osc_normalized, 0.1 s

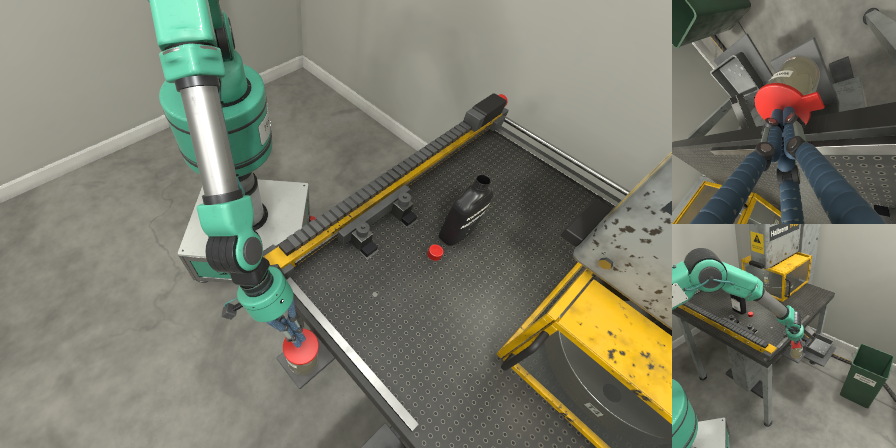R 382 -775 14, 37 -23 -90, -77 46 -44, 2. Camera 466 -1053 878, -2 58 -82, 100 7 3

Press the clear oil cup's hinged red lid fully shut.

[-0.003, -0.001, -0.006, 0.000, 0.000, 0.000, 1.00]
